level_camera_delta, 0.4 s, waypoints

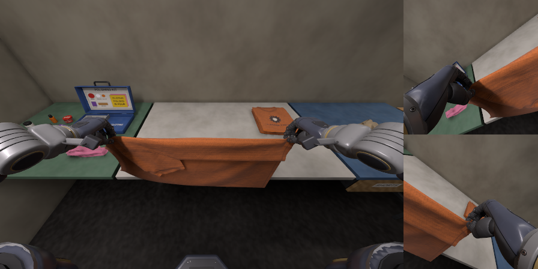R 306 327 335, 0 94 35, 0 -35 94, 0, tips 16 48 121, 22 59 126, 4 55 124, -13 50 122, -28 52 109. L -313 327 333, 0 94 34, 1 34 -94, 1, tips 14 -44 122, 17 -60 125, 3 -59 126, -13 -54 122, -27 -54 109. Base. Head 0 42. Camera 1450, 0 67 74, 100 0 0

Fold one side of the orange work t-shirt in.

R500500500t505530481i498474488m501490495r500500500l500500500 L500500500500500500499t506467480i503524489m501513494r500501500l500500500
